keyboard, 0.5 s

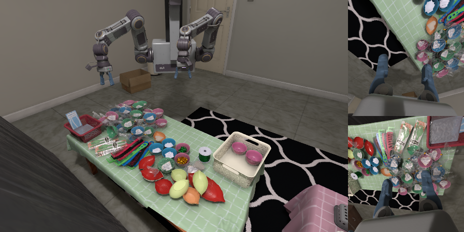R -386 394 957, 5 98 -19, -89 13 44, 62. L 50 379 1010, 0 100 0, -100 0 -6, 72. Base. Camera 770, 0 55 84, 100 1 0

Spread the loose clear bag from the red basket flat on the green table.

R> a35 f34 s1 k6 e18 l3 x7
